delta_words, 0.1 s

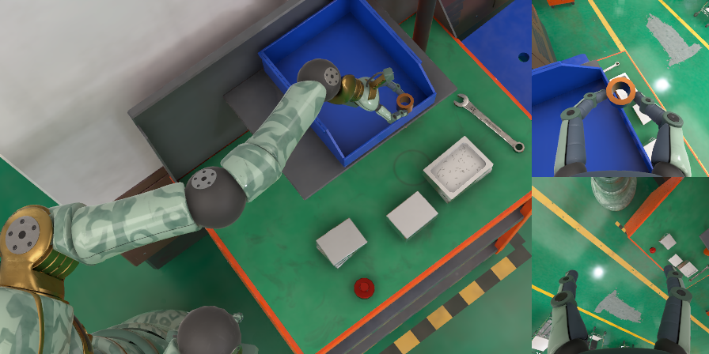R -141 976 100, 0 100 0, 16 0 99, 83, tips 0 -50 96, 0 49 97. L 106 1163 523, 76 64 5, 10 -4 -99, 24, tips 0 18 96, 0 -17 97. Camera 1460, -10 94 32, 99 10 0

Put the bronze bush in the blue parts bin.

R right 0 tipaway 0 L left 15 up 4 away 38 tipaway 1 cw 3 tipleft 2 close 15t500496499i500506498
